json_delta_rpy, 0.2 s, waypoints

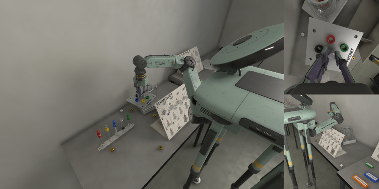R 602 128 285, 0 0 -100, -90 -43 0, 20. Base. Camera 31 601 862, 61 -51 -61, -67 -74 -4

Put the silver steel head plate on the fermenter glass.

{"arm": {"position": {"x": 16.8, "y": -34.4, "z": 8.4}, "rotation": {"roll": 0.1, "pitch": 0.1, "yaw": -9.5}, "grip": 0.07}, "base": {"forward": 0.0, "left": -0.1, "turn_left": 0.0}}
